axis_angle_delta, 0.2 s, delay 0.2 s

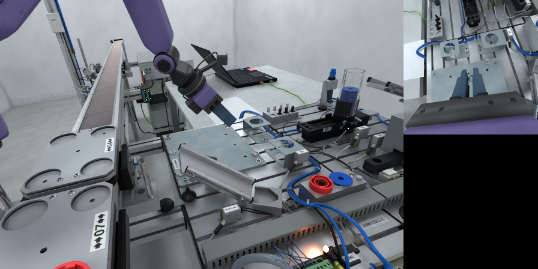R 516 180 95, 63 -1 -78, -2 -100 0, 14. Camera 311 -328 348, 22 85 -48, 95 -29 -8

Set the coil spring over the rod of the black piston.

position: 3.4 -9.2 0.5; rotation: -0.03 -0.01 -1.00 13.2; gripper: 1.0
